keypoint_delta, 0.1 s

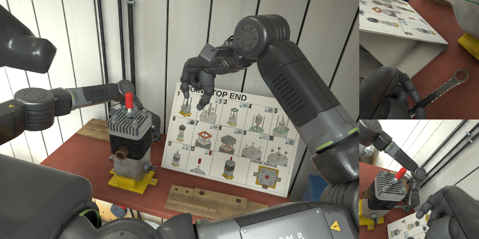R 47 280 554, -11 98 14, -61 -18 78, 20, tips 16 22 124, 15 71 125, 6 43 74, -10 40 66, -22 39 59. L -84 612 835, 3 100 8, -96 0 30, 2, tips 18 -34 106, 19 -57 107, 6 -45 64, -10 -42 57, -22 -41 52. Base. Camera 633, 3 52 85, 100 -5 0

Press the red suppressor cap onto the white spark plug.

R500500500503501497497500504t500500500i500500500m500500500r500500500l501500499 L500496500503500498495501501t500496498i501504498m500500500r500500500l500500500 B500500500
